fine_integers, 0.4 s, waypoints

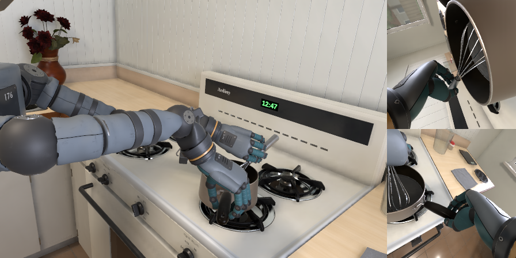R 617 -27 1019, 1 10 -99, 100 -10 0, 22, tips 15 25 125, 21 62 126, 4 62 125, -13 60 122, -27 60 109. L 705 197 1040, 69 57 -44, -63 77 1, 14, tips 16 -29 124, 21 -57 126, 4 -60 125, -12 -52 122, -27 -53 109. Camera 569 -595 1401, -5 94 -35, 100 8 5
61713,-2733,101850,-22736,-20625,-1182,2156,1524,2536,12480,2100,6226,12571,404,6158,12511,-1311,5976,12231,-2722,6034,10920,70450,19654,103990,-6861,19370,4379,1415,1561,-2925,12427,2130,-5728,12609,403,-5953,12497,-1227,-5159,12173,-2727,-5323,10942

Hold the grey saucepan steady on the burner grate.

61739,-2765,101861,-22760,-20610,-1176,689,1632,4230,12075,2100,5361,12347,413,5954,12447,-1265,5639,12158,-2743,5976,10905,70042,19329,103210,-7026,19858,4250,59,1625,-4461,11987,2024,-4722,12260,430,-5592,12351,-1225,-5181,12168,-2789,-5410,10932
